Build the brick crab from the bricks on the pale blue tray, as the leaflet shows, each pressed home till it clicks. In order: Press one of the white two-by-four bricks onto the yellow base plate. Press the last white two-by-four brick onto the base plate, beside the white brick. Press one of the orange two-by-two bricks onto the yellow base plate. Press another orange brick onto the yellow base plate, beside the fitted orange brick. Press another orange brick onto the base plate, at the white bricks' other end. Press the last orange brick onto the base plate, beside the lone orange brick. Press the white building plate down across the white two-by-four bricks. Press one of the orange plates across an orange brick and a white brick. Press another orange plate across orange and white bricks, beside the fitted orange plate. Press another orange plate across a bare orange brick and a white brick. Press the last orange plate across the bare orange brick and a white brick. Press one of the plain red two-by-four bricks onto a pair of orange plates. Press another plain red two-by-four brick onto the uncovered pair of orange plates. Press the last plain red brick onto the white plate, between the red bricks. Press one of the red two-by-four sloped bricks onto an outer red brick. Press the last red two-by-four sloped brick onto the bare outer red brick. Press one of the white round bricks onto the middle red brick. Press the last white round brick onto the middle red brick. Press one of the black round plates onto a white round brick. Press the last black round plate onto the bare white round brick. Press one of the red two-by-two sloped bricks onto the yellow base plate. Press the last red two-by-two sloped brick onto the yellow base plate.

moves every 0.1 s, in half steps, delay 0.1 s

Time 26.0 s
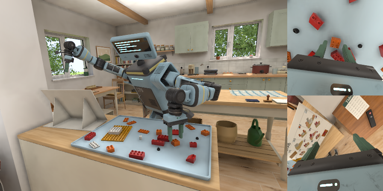C512 R336509564478597487450500587110e391496621 L532595419500600499408499461050e594545465

L497522501501502498500
L497524501
L499520502500500500492
L500514500
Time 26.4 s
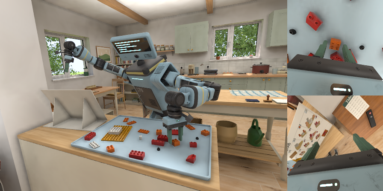C512 R335509564478597487450500587110e391496621 L532599419501600499407500462050e594545464

L500508500500500500460
L500502500500500500460
L500500500500500500490
L500500500500500500490
L500498500500500500490
L500490500
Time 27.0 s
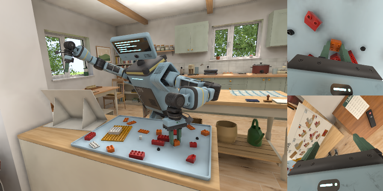C512 R336509564478597487450500587110e391496621 L532600419500600499407500462031e594545465

L497478501500502500500
L482462504500504500500
L463452510500508500500
L432464518500514500500
